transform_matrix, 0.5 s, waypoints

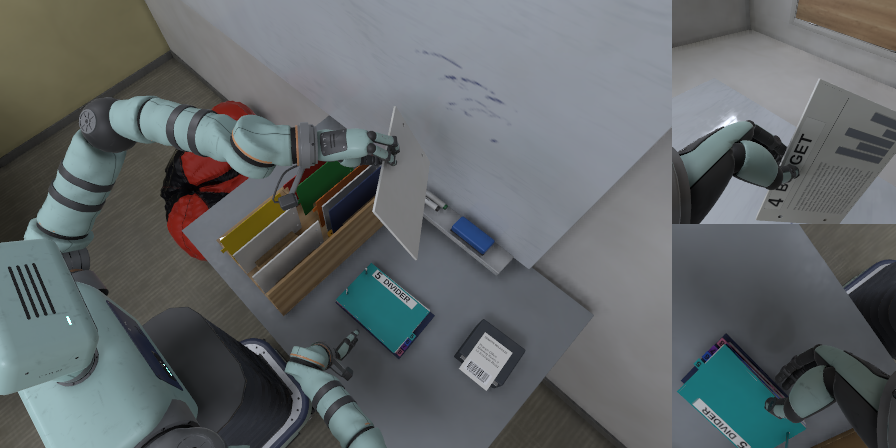R 425 -208 825, 94 6 -35, -34 -2 -94, 21, tips 13 23 104, 18 57 105, 3 56 105. L 593 -139 1355, 65 -34 -68, -43 58 -69, 0, tips 13 -33 104, 20 -44 105, 4 -45 105. Base. Camera 308 -381 1872, 26 37 -89, 73 -68 -8
right matrix: 0.060 -0.345 0.937 0.425 -0.998 -0.021 0.056 -0.208 0.000 -0.939 -0.345 0.825; gripper: 0.021; thumb: 0.013 0.023 0.104; index: 0.018 0.057 0.105; middle: 0.003 0.056 0.105
left matrix: -0.631 -0.431 0.645 0.593 -0.743 0.576 -0.342 -0.139 -0.224 -0.695 -0.684 1.355; gripper: 0.000; thumb: 0.013 -0.033 0.104; index: 0.020 -0.044 0.105; middle: 0.004 -0.045 0.105
base: 0.000 0.000 0.000

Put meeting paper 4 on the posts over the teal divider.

right matrix: 0.060 -0.344 0.937 0.425 -0.998 -0.021 0.056 -0.208 0.000 -0.939 -0.345 0.825; gripper: 0.022; thumb: 0.012 0.022 0.104
left matrix: -0.414 -0.643 0.644 0.565 -0.889 0.437 -0.136 -0.135 -0.194 -0.629 -0.753 1.372; thumb: 0.016 -0.050 0.097; index: 0.017 -0.033 0.100; middle: 0.004 -0.038 0.101
